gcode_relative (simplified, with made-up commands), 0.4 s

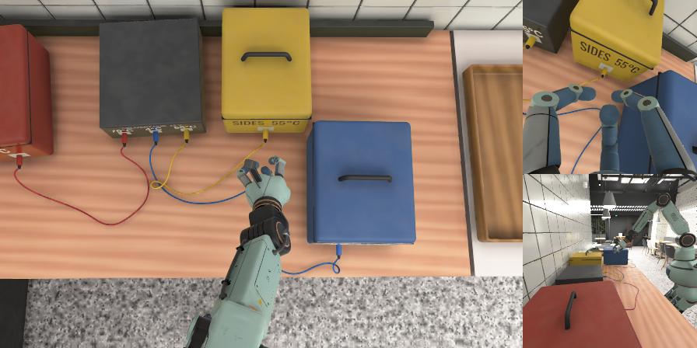R 579 93 175, 67 25 -70, 32 -95 -3, 26, tips 0 -31 139, 10 5 146, 18 -11 96. Base. Camera 377 38 1192, 17 6 -98, 41 -91 2

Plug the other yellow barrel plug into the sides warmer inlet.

M2
